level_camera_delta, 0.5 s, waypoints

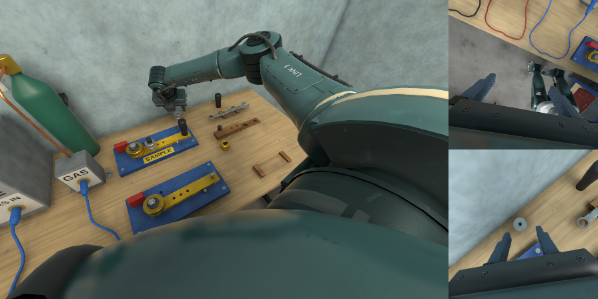R -198 437 587, -5 86 50, 100 2 6, 52. L -397 186 -118, 0 100 0, 75 0 66, 110. Base. Head -41 50. Camera 511, 0 77 64, 100 0 0

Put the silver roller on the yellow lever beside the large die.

R489555532500486497500 L500500500 B500500500
